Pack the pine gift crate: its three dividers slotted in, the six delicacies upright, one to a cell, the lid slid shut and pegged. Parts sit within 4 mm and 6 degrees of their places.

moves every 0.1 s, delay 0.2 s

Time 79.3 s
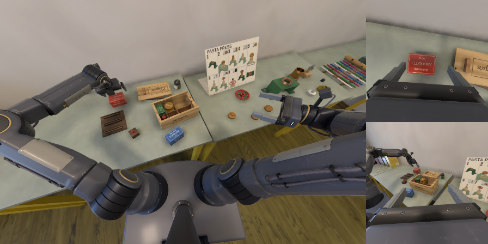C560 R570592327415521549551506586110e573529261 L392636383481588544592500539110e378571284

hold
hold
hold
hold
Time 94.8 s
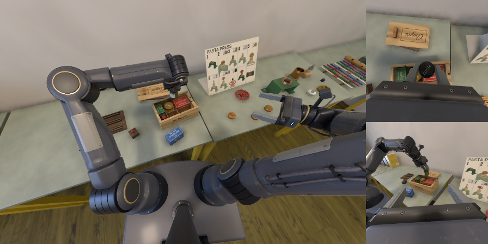C560 R570592327415521549551506586110e573529261 L483618369483586548594500534042e420557312

L497511466499494500500
L498512482499497500500
L499508492
L500503497500499500500
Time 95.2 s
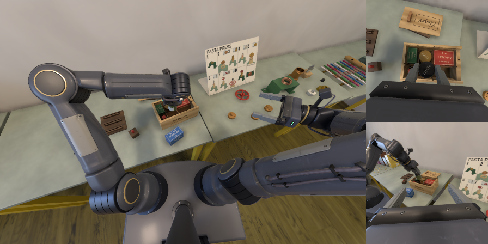C560 R570592327415521549551506586110e573529261 L482621352478586546590500543042e420554310

hold
hold
L499499499
hold
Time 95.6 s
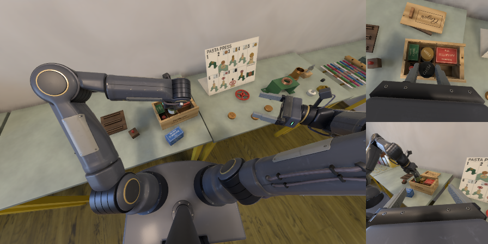C560 R570592327415521549551506586110e573529261 L482623351477586545590500545042e420554310

hold
hold
L499500499
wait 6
L499503499
L500507499
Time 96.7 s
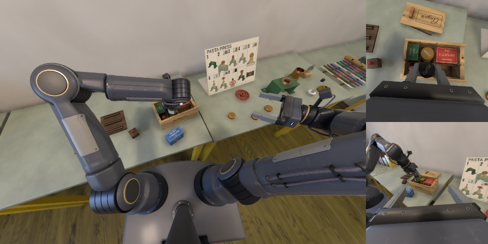C560 R570592327415521549551506586110e573529261 L482623351477586545590500545042e420554310

L500512499
L500516499
L499519498500500499500
L499521498
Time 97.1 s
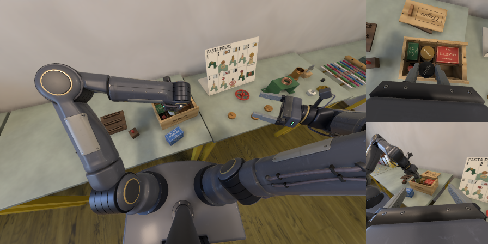C560 R570592327415521549551506586110e573529261 L482627351477586545589500545042e421555311

L499522499e502512510
L500522499e503513511
L500520499e503511509
L499518499
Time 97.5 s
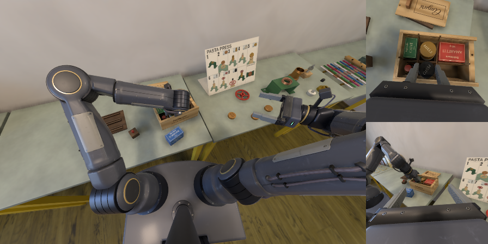C560 R570592327415521549551506586110e573529261 L482637351478587545589500545042e422559315

L499513499
L499507499
hold
L499500499
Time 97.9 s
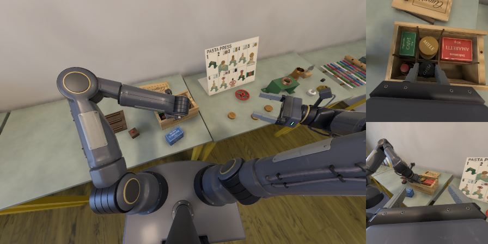C560 R570592327415521549551506586110e573529261 L482644351478586545590500545042e423563318

hold
hold
L500500499500500500510
L500500499500500500506
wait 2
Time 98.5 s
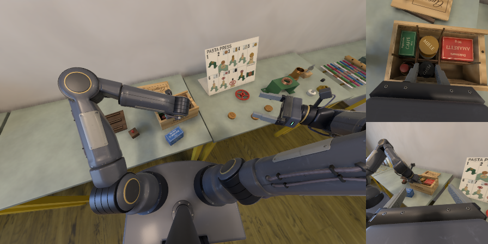C560 R570592327415521549551506586110e573529261 L482645351478586545589500545042e423564318

L499499499
hold
hold
hold
L499493499
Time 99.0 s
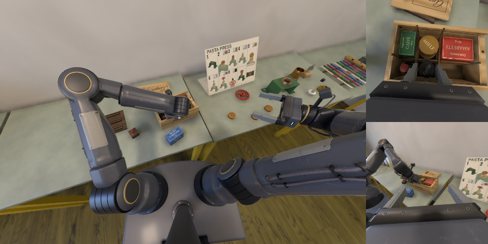C560 R570592327415521549551506586110e573529261 L482645351478587545590500545048e423564318

L499486499
L500474497
L500466493500499500540e496484487
L502472477499495499540e500485488
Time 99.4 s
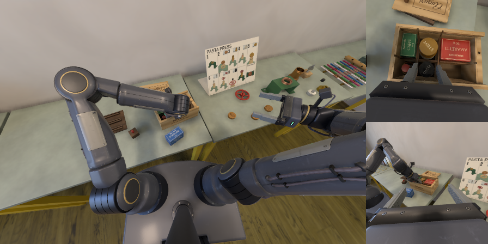C560 R570592327415521549551506586110e573529261 L482638350478587545589500545048e422560315

L503484460498492499540e505487491
L504495451497491499540
L504504450497490498538
L504512455497491498500
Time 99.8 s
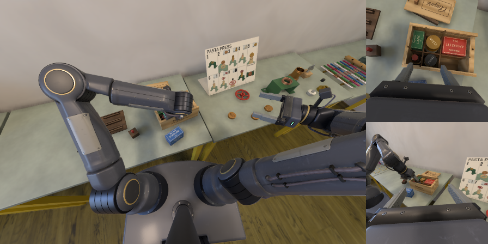C560 R570592327415521549551506586110e573529261 L483631336475588540585499553086e424554311

L503517461497492499500e516502507
L501517475498495499500e512506509
L500514488
L499508496499499500500
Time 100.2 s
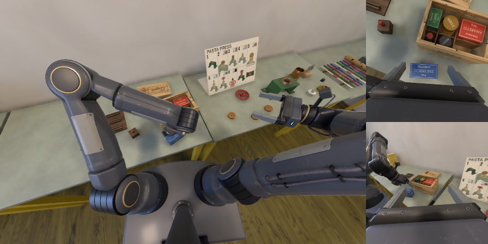C560 R570592327415521549551506586110e573529261 L485637321473590535578500562110e430554313

hold
L500499499500500500500
hold
hold
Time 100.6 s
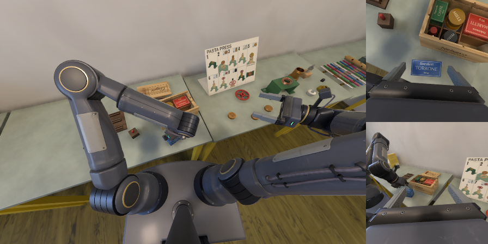C560 R570592327415521549551506586110e573529261 L485639320473590534578500563110e431555314

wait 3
L498505499
L498510499
L498513499500499500500
L499512498
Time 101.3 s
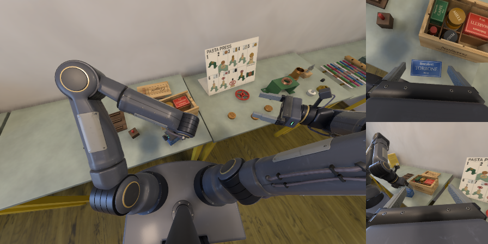C560 R570592327415521549551506586110e573529261 L485640320473590534578500563110e431555314

L499508498
L499504499
hold
hold
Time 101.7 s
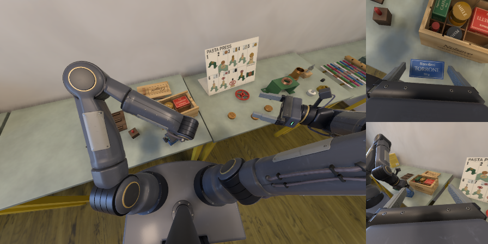C560 R570592327415521549551506586110e573529261 L485645320472590534577500563110e433557316

L500499499500500500479
hold
hold
L499500499
hold
